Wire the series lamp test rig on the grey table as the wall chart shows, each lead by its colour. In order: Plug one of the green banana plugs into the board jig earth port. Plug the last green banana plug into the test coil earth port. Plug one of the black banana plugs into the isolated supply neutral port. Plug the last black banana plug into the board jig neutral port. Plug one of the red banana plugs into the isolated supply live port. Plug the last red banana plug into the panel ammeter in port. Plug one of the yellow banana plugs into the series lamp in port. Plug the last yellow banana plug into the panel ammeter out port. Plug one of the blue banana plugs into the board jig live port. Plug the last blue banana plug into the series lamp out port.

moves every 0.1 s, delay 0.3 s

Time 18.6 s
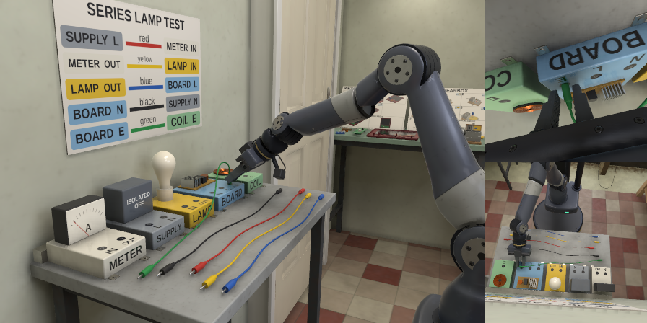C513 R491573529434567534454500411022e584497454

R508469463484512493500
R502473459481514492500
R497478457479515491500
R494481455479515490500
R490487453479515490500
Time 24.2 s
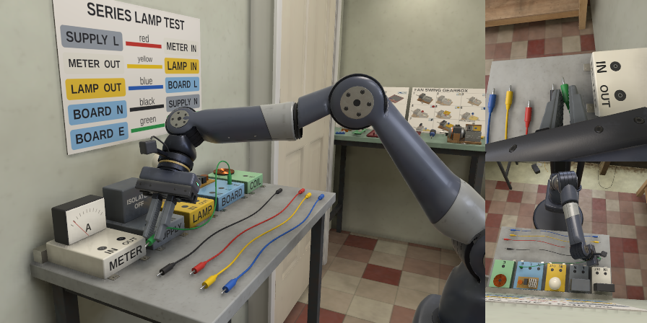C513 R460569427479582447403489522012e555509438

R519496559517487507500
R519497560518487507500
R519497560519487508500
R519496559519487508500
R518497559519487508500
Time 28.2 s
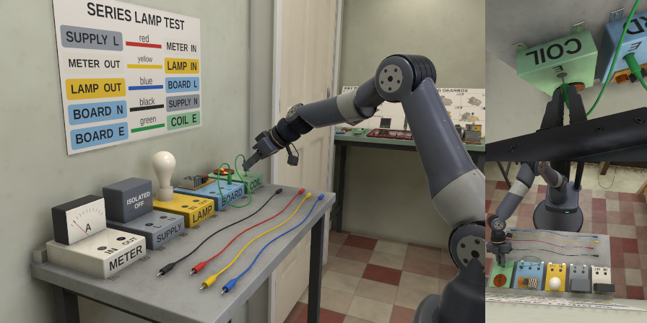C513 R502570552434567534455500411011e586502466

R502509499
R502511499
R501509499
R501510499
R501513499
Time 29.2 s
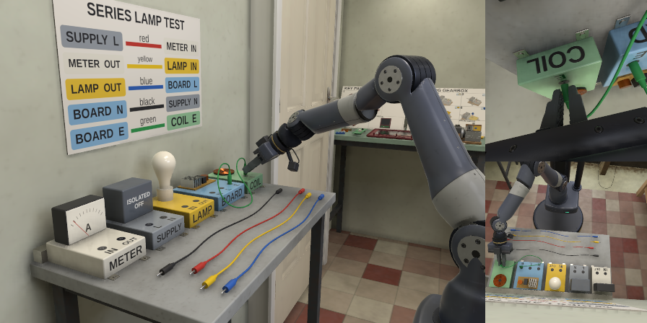C513 R503573552432565535454500411011e585502467

R500520500
R499500501500500500500
hold
hold
hold
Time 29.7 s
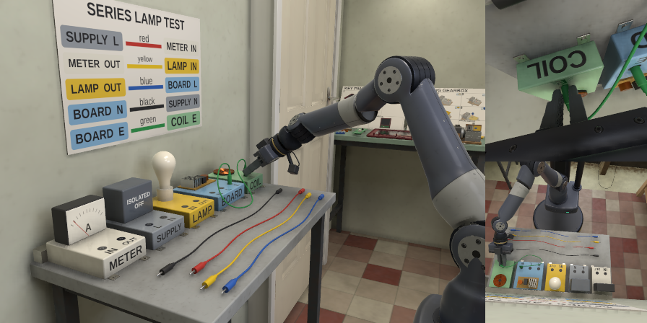C513 R502574552431564535455500411011e585502467

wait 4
R500497501
hold
hold
R501499500500500500500
hold
hold
hold
R500499500500500500511
hold
hold
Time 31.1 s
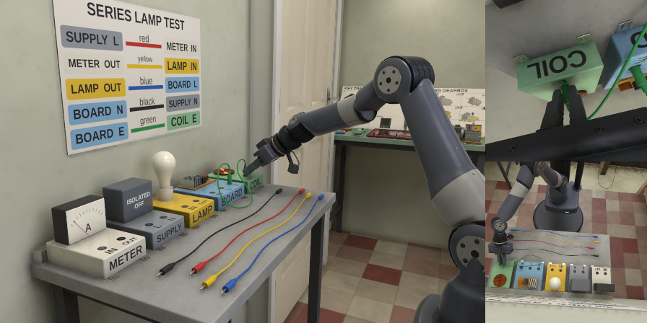C513 R502574552432565535455500411011e585502467

hold
R503496497500501500500
R510487494499502500500
R515477486496504499500
R515470472489507496500
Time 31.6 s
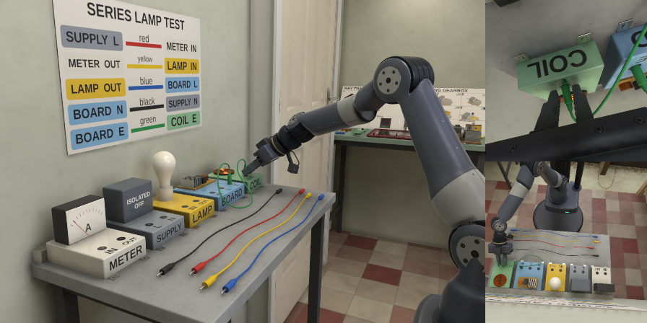C513 R502574552432565535455500411022e586502467

R509468459484511494500
R503471451480514493500
R498476447478516493500
R494480446478516492500
R490485444478516492500
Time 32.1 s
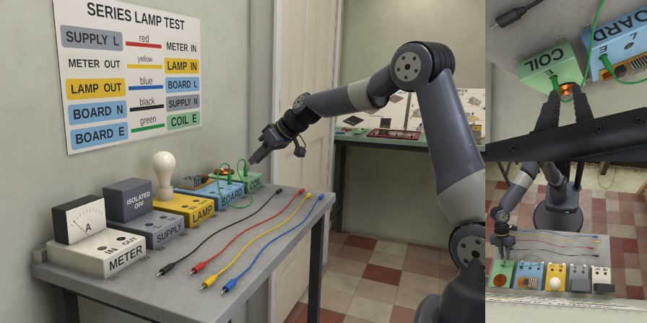C513 R508560538440574531443487419022e592493453

R486494444478516492500
R482502443477516493500
R479508443477516493500
R478510444477516493500
R478511444477516492500
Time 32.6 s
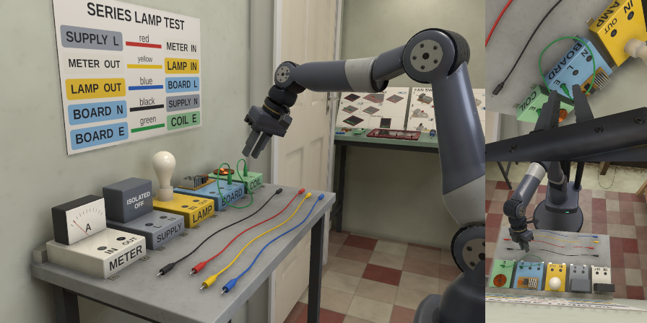C513 R502553508458590512419469450022e589492445

R478510445478515493500
R477510444477516493500
R477509444477516493500
R476509444477516493500
R477510444478516493500
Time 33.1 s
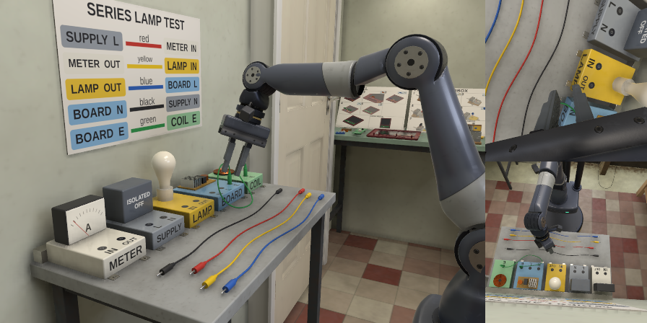C513 R488559475471593480405469495022e578495444

R478513443478516493500
R481515446479515494500
R485516451482513495500
R489514461486510496500
R492512471489508497500
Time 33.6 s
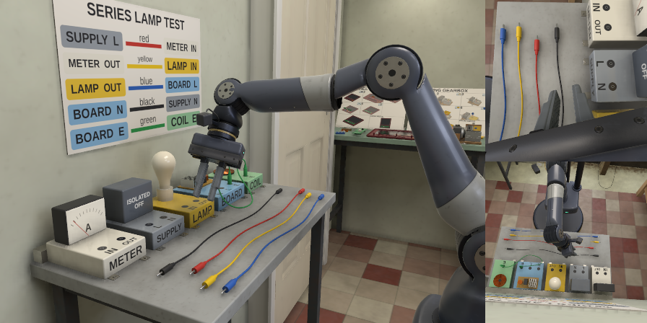C513 R477565447472584454406486530022e569500441

R495508481492505498500
R499502492496503500500
hold
hold
hold
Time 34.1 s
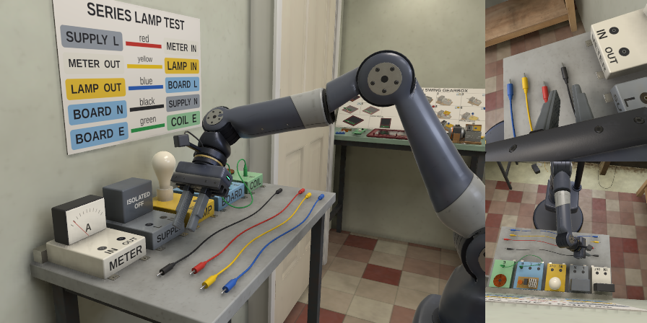C513 R471572430470575441411500546022e565501439

hold
hold
hold
R501500501
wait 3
R497504492500499500500
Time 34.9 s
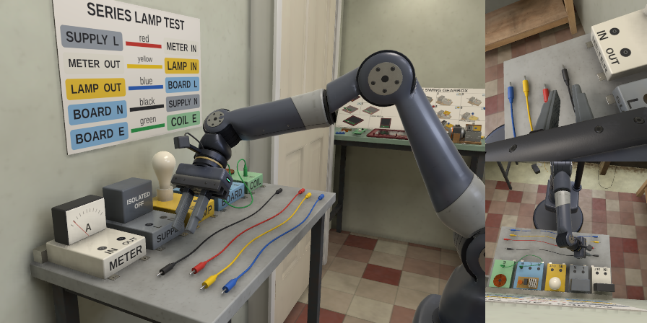C513 R471572430469574441411500547022e566501439

R493509484
R490514478500499500500
R490517476500499500500
R492519480500499500500
R495520487500499500500
R498516495
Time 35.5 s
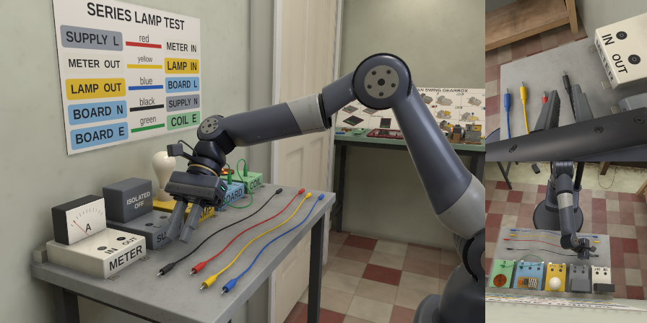C513 R468577423470574440411500545022e561504436

R500511499
R502505500
hold
hold
R501500500500500500478
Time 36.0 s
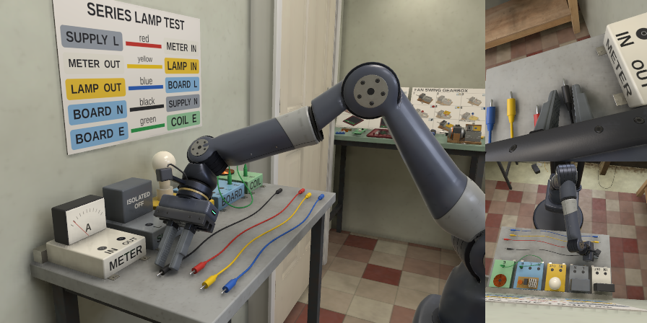C513 R465585418471574440410500544022e558506436

hold
hold
R502500500
R502498500
R502488500502499500500
